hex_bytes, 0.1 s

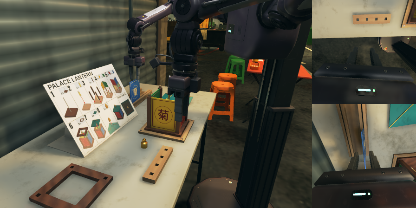R -117 328 1216, 0 100 0, 93 0 -37, 29. L 79 264 577, 0 100 0, 46 0 89, 34. Base. Camera 1295, 1 37 93, 100 -2 0

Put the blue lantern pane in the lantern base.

7FD7F7867800800800BC0800800800800800800B01800800800
